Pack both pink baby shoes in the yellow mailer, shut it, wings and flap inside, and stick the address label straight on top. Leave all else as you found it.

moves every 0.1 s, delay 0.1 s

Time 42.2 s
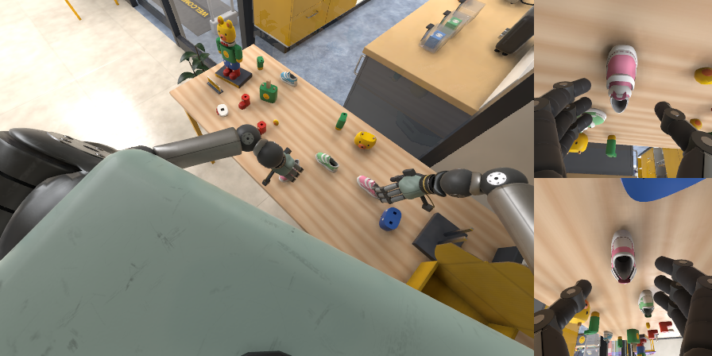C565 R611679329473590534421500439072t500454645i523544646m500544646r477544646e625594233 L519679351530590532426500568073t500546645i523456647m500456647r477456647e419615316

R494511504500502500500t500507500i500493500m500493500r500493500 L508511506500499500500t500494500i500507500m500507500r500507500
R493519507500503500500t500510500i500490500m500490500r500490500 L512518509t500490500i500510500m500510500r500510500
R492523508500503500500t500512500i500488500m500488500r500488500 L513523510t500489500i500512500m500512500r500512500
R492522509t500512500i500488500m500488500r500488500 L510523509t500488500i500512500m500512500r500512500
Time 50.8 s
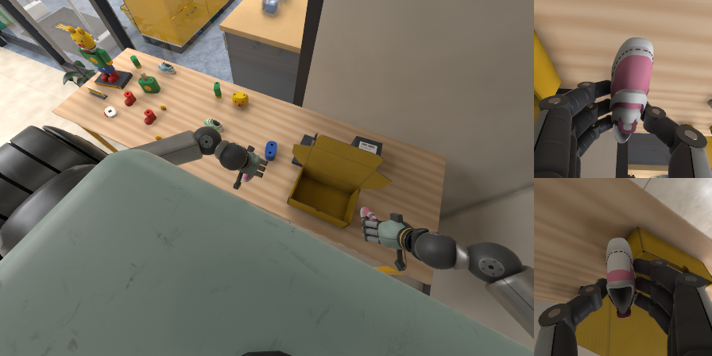C565 R587670292493590543401500484025t500477645i523519646m500520646r477518646e626589198 L487675351519590539410500545023t500523645i523480646m500483646r477485645e393608304

B496485490
B499493496
hold
hold
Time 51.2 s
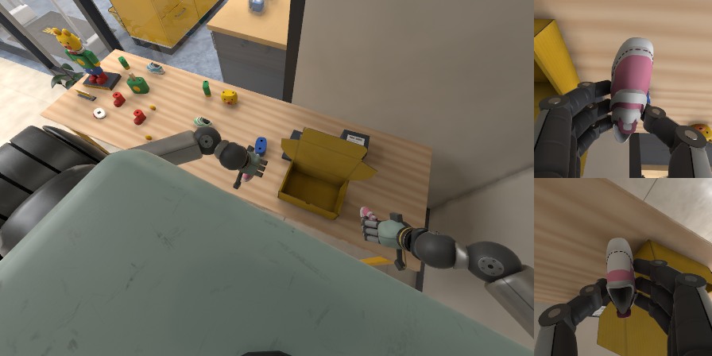C565 R587670292493590543401500484025t500477645i523519646m500520646r477518646e627589196 L487675351519590539410500545023t500523645i523480646m500483646r477485645e395608304

hold
hold
hold
hold
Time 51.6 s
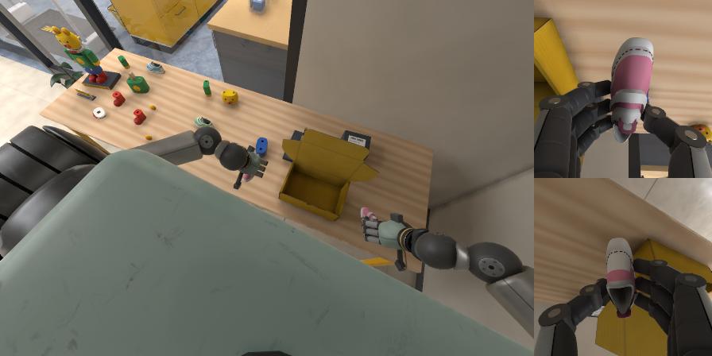C565 R587670291493590543401500484025t500477645i523519646m500520646r477518646e629589194 L488675350520590539411500545023t500523645i523480646m500483646r477485645e396608303

hold
hold
Lm500508497r500504499
R501500500500502500500 L503500498
